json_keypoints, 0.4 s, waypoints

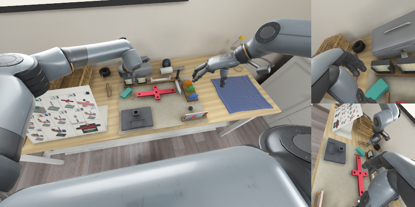R 419 -299 328, -1 0 -100, 50 87 0, 96, tips 17 -13 122, 29 106 123, 6 107 125, -13 40 67. L 645 62 179, -1 0 -100, -81 -59 0, 62, tips 17 -7 124, 27 -85 125, 6 -86 124, -13 -41 67. Base. Head -10 58. Camera 118 -12 703, 52 -9 -85, -17 -98 0
{"right": {"points": [419.9, -299.8, 447.9, 389.9, -349.5, 328.0, 447.7, -248.9, 327.9], "thumb": [16.8, -13.0, 121.8], "index": [29.1, 106.0, 123.5], "middle": [5.6, 107.0, 124.6], "ring": [-13.1, 40.3, 66.6]}, "left": {"points": [645.7, 61.6, 299.1, 611.8, 37.8, 179.3, 678.0, 85.5, 178.9], "thumb": [17.0, -7.4, 124.0], "index": [27.1, -85.5, 124.9], "middle": [5.6, -85.5, 124.4], "ring": [-13.1, -40.5, 67.1]}, "base": [0.0, 0.0, 0.000], "head": [-0.175, 1.017]}

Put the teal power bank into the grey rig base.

{"right": {"points": [419.9, -299.9, 447.9, 389.9, -349.6, 327.9, 447.6, -249.0, 327.8], "thumb": [16.8, -12.7, 121.9], "index": [29.1, 105.9, 123.5], "ring": [-12.9, 40.3, 66.4]}, "left": {"points": [660.0, 110.9, 179.4, 632.3, 80.9, 59.4, 687.5, 141.1, 59.4], "thumb": [17.0, -8.3, 124.0], "index": [27.0, -83.9, 124.9], "middle": [5.6, -83.4, 124.4], "ring": [-13.1, -40.5, 67.2]}, "head": [-0.175, 1.015]}
